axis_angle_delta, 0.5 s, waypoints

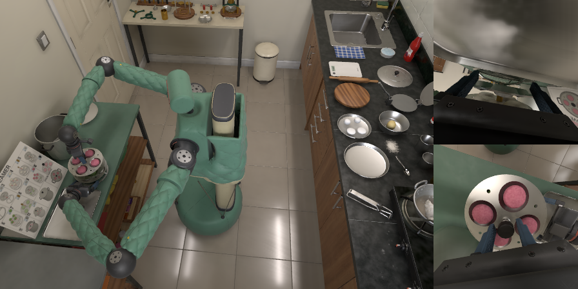R 642 211 931, 0 1 -100, -46 89 0, 44. L 639 295 807, 3 -85 -53, 100 4 0, 110. Base. Camera -198 1069 2274, 7 -60 -80, -100 -9 -2

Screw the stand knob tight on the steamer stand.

right position: 0.0 0.0 0.0; rotation: -0.01 0.00 1.00 46.1; gripper: 0.8
left position: 0.0 0.0 0.0
base: 0.0 0.0 0.0
